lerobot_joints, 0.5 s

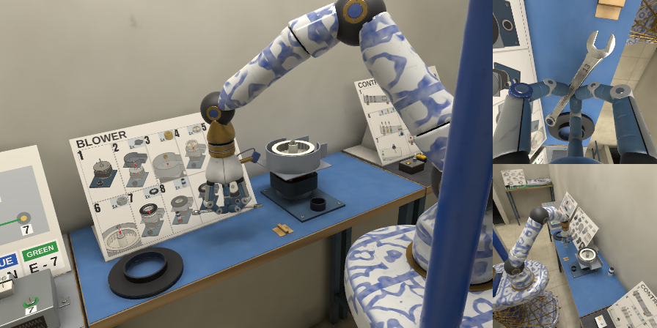R joints -21 35 32 98 -22 54 -105, 400 333 899, 0 0 -100, -97 24 0, 7, tips 0 -18 134, 8 5 132, -6 5 132. Torso joints 496. Base. Camera -359 518 1351, 88 -28 -39, -33 -94 -7
{"j1.pos": -20.7, "j2.pos": 34.5, "j3.pos": 31.9, "j4.pos": 98.4, "j5.pos": -21.8, "j6.pos": 53.8, "j7.pos": -104.6, "grip.pos": 5, "thumb_x.pos": 0.0, "thumb_y.pos": -18.0, "thumb_z.pos": 134.1, "index_x.pos": 7.7, "index_y.pos": 5.0, "index_z.pos": 132.2, "middle_x.pos": -6.2, "middle_y.pos": 5.1, "middle_z.pos": 132.2, "t1.pos": 496.4, "forward.pos": 0.0, "left.pos": 0.0, "turn_left.pos": 0.0}

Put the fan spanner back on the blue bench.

{"j1.pos": -23.7, "j2.pos": 42.1, "j3.pos": 31.7, "j4.pos": 99.3, "j5.pos": -28.6, "j6.pos": 47.1, "j7.pos": -110.3, "grip.pos": 0, "thumb_x.pos": 0.0, "thumb_y.pos": -12.2, "thumb_z.pos": 130.5, "index_x.pos": 3.5, "index_y.pos": 1.8, "index_z.pos": 129.1, "middle_x.pos": -2.2, "middle_y.pos": 1.3, "middle_z.pos": 128.8, "t1.pos": 496.5, "forward.pos": 0.0, "left.pos": 0.0, "turn_left.pos": 0.0}
